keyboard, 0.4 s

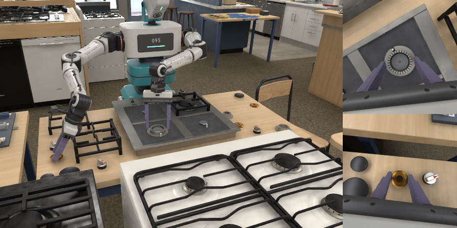R -469 702 1016, -48 87 -15, -30 0 95, 48. L -53 655 1185, 0 98 -18, -100 0 -1, 83. Base. Camera 1529, 1 45 89, 100 -2 0

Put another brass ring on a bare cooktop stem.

R> d9 r68 w19 e3 x10 L> d27 r15 w19 i1 q4
